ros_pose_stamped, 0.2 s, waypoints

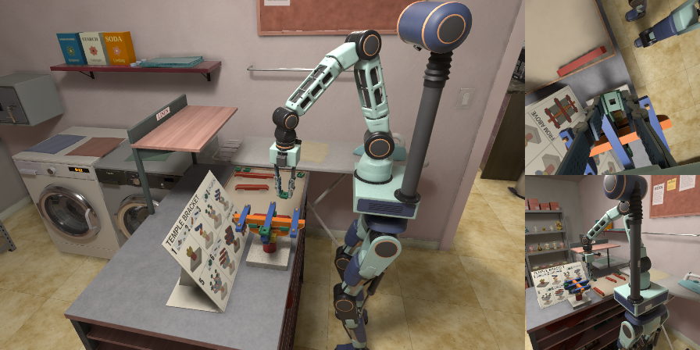R 354 213 219, 1 -1 -100, -99 11 -1, 31. Base. Camera 182 1160 844, 22 -84 -50, -97 -24 -3
pose: {position: {x: 0.3541, y: 0.2132, z: 0.2192}, orientation: {x: 0.665, y: -0.746, z: 0.007, w: 0.000}}
gripper: {position: 0.0308}
base: {forward: 0.0000, left: 0.0000, turn_left: 0.000}

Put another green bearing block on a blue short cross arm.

pose: {position: {x: 0.3052, y: 0.3211, z: 0.2143}, orientation: {x: 0.709, y: -0.705, z: 0.002, w: 0.000}}
gripper: {position: 0.0220}
